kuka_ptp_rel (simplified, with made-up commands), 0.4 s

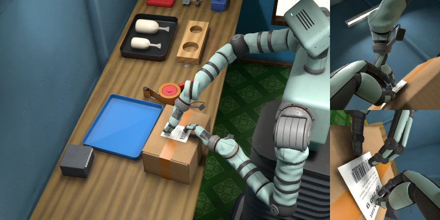R joints 67 21 -77 77 63 -40 -8, 513 89 159, 46 1 -89, 2 100 2, 3, tips 13 31 105, 18 47 105, 3 48 105. L joints -8 16 -34 113 -55 -27 81, 419 86 169, 74 -23 -63, -64 7 -77, 17, tips 13 -24 104, 18 -54 105, 4 -54 105. Torso joints 338. Base. Camera 1 1186 1585, 29 -61 -73, -93 -38 -5

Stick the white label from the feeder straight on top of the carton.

R: PTP_REL {A1 -1.85, A2 3.01, A3 1.44, A4 11.16, A5 -6.24, A6 -6.98, A7 10.55}
R: GRIP(5.0)
R: SET_index({index_x -1.0, index_y -3.2, index_z -0.8})
L: PTP_REL {A1 -4.24, A2 7.63, A3 1.29, A4 8.38, A5 4.56, A6 -1.27, A7 0.14}
L: GRIP(50.0)
L: SET_thumb({thumb_x -0.1, thumb_y 15.3, thumb_z -0.1})
L: SET_index({index_x 0.0, index_y -15.6, index_z -0.1})
L: SET_middle({middle_x 0.0, middle_y -16.2, middle_z -0.1})
